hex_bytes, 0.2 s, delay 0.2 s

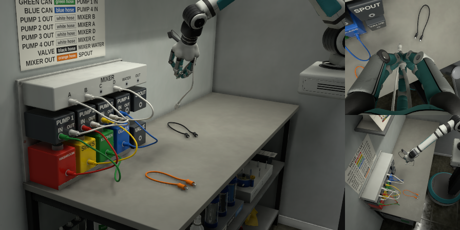R 41 300 1578, -16 88 44, 96 24 -14, 11, tips 0 -12 146, 10 -2 146, 7 11 146, -9 13 147, -14 -5 147. Base. Camera 641, 1 29 96, 100 -3 0

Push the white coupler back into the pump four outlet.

8057E07E99028B6886DA7800800800800800800800800800800800800800800800800800800
